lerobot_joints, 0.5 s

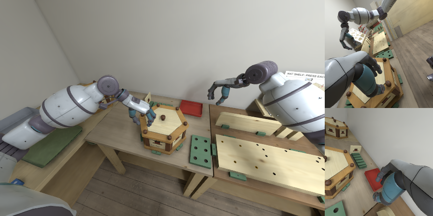R joints 67 46 -42 103 68 -75 13, 727 -188 280, -4 11 -99, 85 52 2, 37, tips 21 29 153, 33 87 155, 9 87 154. L joints 47 60 -31 125 93 -75 -31, 502 198 233, 1 -5 -100, -17 98 -5, 38, tips 21 -29 153, 34 -87 155, 9 -87 154. Torso joints 545. Base. Head 12 41. Camera 142 17 681, 73 15 -66, 21 -98 0
{"right_j1.pos": 67.2, "right_j2.pos": 46.4, "right_j3.pos": -42.4, "right_j4.pos": 103.2, "right_j5.pos": 68.1, "right_j6.pos": -75.1, "right_j7.pos": 12.9, "right_grip.pos": 31, "right_thumb_x.pos": 21.3, "right_thumb_y.pos": 29.1, "right_thumb_z.pos": 153.0, "right_index_x.pos": 33.5, "right_index_y.pos": 87.0, "right_index_z.pos": 154.6, "right_middle_x.pos": 8.7, "right_middle_y.pos": 86.8, "right_middle_z.pos": 154.2, "left_j1.pos": 46.6, "left_j2.pos": 59.9, "left_j3.pos": -31.0, "left_j4.pos": 124.6, "left_j5.pos": 93.2, "left_j6.pos": -74.8, "left_j7.pos": -31.2, "left_grip.pos": 32, "left_thumb_x.pos": 21.1, "left_thumb_y.pos": -29.1, "left_thumb_z.pos": 153.0, "left_index_x.pos": 33.5, "left_index_y.pos": -87.0, "left_index_z.pos": 154.6, "left_middle_x.pos": 8.8, "left_middle_y.pos": -87.4, "left_middle_z.pos": 154.3, "t1.pos": 544.6, "forward.pos": 0.0, "left.pos": 0.0, "turn_left.pos": 0.0, "pan.pos": 11.9, "tilt.pos": 41.4}

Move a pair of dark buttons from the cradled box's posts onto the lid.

{"right_j1.pos": 69.5, "right_j2.pos": 36.1, "right_j3.pos": -47.6, "right_j4.pos": 100.8, "right_j5.pos": 62.3, "right_j6.pos": -75.0, "right_j7.pos": 11.2, "right_grip.pos": 32, "right_thumb_x.pos": 21.4, "right_thumb_y.pos": 28.7, "right_thumb_z.pos": 153.1, "right_index_x.pos": 33.5, "right_index_y.pos": 87.2, "right_index_z.pos": 154.7, "right_middle_x.pos": 8.7, "right_middle_y.pos": 87.4, "right_middle_z.pos": 154.3, "left_j1.pos": 46.5, "left_j2.pos": 59.9, "left_j3.pos": -30.9, "left_j4.pos": 124.6, "left_j5.pos": 93.3, "left_j6.pos": -74.7, "left_j7.pos": -31.2, "left_grip.pos": 32, "left_thumb_x.pos": 21.2, "left_thumb_y.pos": -28.7, "left_thumb_z.pos": 153.1, "left_index_x.pos": 33.5, "left_index_y.pos": -87.3, "left_index_z.pos": 154.7, "left_middle_x.pos": 8.8, "left_middle_y.pos": -87.7, "left_middle_z.pos": 154.3, "t1.pos": 544.7, "forward.pos": 0.0, "left.pos": 0.0, "turn_left.pos": 0.0, "pan.pos": 11.8, "tilt.pos": 41.4}
